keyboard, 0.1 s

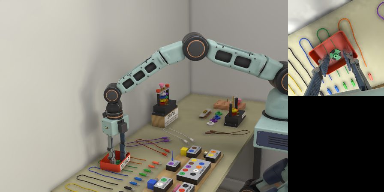R -138 662 1238, -1 100 0, 66 1 75, 46. Base. Camera 1358, -1 31 95, 100 5 0

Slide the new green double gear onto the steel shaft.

> r16
